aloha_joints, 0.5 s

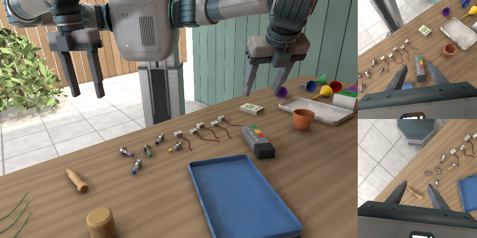R joints 96 4 -86 69 -84 96 -111, 661 60 212, -3 1 -100, 6 100 1, 71. L joints 102 59 -106 69 113 -114 31, 535 526 190, -48 -16 -86, -32 95 0, 70. Torso joints 690. Camera 1232 487 416, -87 -26 -41, -26 96 -6
[1.783, 1.023, -1.848, 1.207, 1.965, -1.981, 0.539, 0.55, 1.681, 0.068, -1.507, 1.208, -1.461, 1.677, -1.930, 0.55, 0.690]

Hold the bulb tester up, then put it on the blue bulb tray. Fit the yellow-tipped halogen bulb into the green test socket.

[1.682, 0.950, -1.887, 1.048, 1.944, -1.889, 0.417, 0.54, 1.577, -0.117, -1.494, 1.015, -1.401, 1.608, -1.617, 0.31, 0.690]
